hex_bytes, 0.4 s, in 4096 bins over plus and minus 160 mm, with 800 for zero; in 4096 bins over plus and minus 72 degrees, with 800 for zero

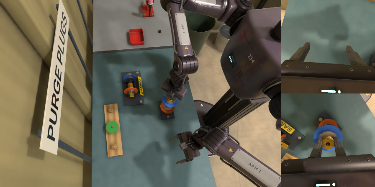R 168 851 408, 0 100 0, 82 0 -57, 29. L 178 905 150, -48 87 -13, -26 0 97, 95. Base. Camera 1819, 1 89 45, 100 -1 0

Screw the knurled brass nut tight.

80380380280080195AFFF800800800800800800238800800800
